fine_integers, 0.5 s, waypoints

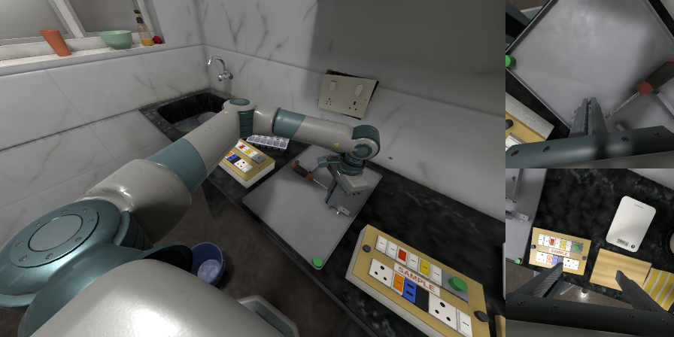R 440 -383 1089, 0 0 -100, 0 -100 0, 128. L 566 1 874, 0 0 -100, 73 69 0, 8. Base. Camera 123 42 1388, 59 39 -71, 55 -84 0
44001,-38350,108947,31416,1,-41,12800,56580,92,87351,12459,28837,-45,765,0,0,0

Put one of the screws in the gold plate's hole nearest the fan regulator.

44004,-38340,108945,31408,0,-36,12800,56609,707,92255,12148,28985,-33,26,-6,-7,-5
